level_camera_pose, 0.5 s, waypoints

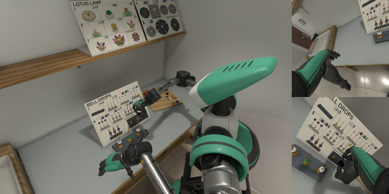R -42 722 852, -1 100 0, -74 -1 67, 9, tips 18 30 106, 18 63 108, 7 45 63, -10 43 56, -22 42 51. L -111 653 411, 1 100 -1, 95 -1 -31, 96, tips 15 12 123, 21 -106 124, 4 -106 125, -13 -107 122, -28 -104 102. Base. Camera 883, 0 56 83, 100 0 0
R490681463499600500426499567009t500500500i500500500m500500500r500500500l500500500 L472663353501600499595499469096t500500500i500500500m500500500r500500500l500500500 B500500500

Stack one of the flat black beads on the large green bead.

R476679443498600500415499553000t499503499i502492496m500499501
